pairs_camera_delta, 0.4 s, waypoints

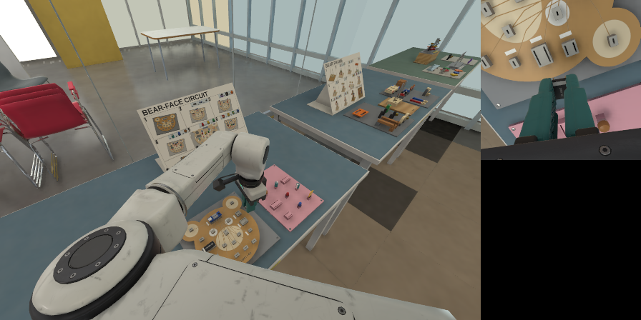R 26 143 599, 0 73 68, -47 -60 65, 14. Base. Camera 584, 0 -74 -67

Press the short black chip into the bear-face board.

position x=-16 y=+35 z=-6 rotation rx=-0.4 ry=-7.7 rz=-7.6 grip=-14 | base forward=+0 left=+0 turn_left=+0.0
